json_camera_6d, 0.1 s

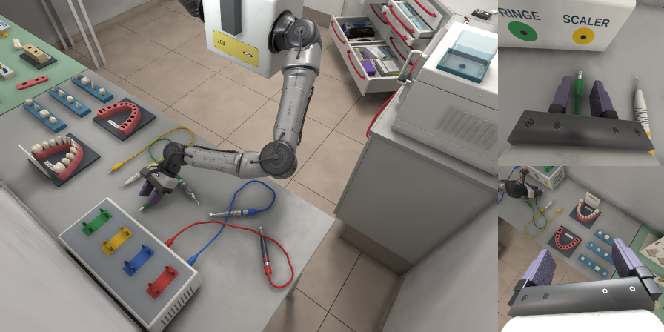R -598 -623 978, -9 99 6, -98 -7 -20, 94. L -328 101 994, -58 80 13, -69 -57 44, 34. Base. Camera 1688, 1 -62 -79
{"right": {"position": [-0.598, -0.623, 0.978], "rotation": [0.192, 0.080, -0.978, -0.978, -0.073, -0.198], "gripper": 0.094}, "left": {"position": [-0.328, 0.101, 0.994], "rotation": [-0.429, -0.169, -0.888, -0.689, -0.574, 0.442], "gripper": 0.034}, "base": [0.000, 0.000, 0.000]}

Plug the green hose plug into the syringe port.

{"right": {"position": [-0.598, -0.623, 0.979], "rotation": [0.191, 0.080, -0.978, -0.978, -0.072, -0.197], "gripper": 0.094}, "left": {"position": [-0.330, 0.112, 1.003], "rotation": [-0.429, -0.168, -0.888, -0.689, -0.574, 0.442], "gripper": 0.034}, "base": [0.000, 0.000, 0.000]}
